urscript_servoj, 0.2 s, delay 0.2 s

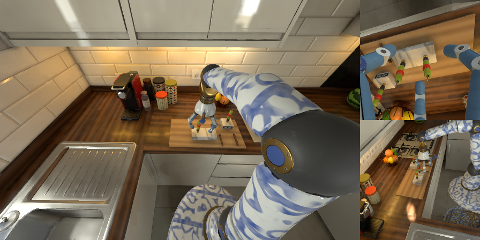R joints -21 5 -1 102 0 73 -35, 424 127 1105, 0 0 -100, 58 81 0, 80, tips 0 -48 147, 41 24 146, -41 24 146. Torso joints 522. Base. Camera 19 165 1547, 68 12 -72, 18 -98 0
servoj([-0.3608, 0.0875, -0.0252, 1.7754, 0.0002, 1.2819, -0.6111])
rq_move(112)
set_thumb([0.000, -0.048, 0.147])
set_index([0.041, 0.024, 0.146])
set_middle([-0.041, 0.024, 0.146])
set_torso([0.522])
set_base([0.000, 0.000, 0.0000])

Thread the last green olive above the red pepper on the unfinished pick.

halt
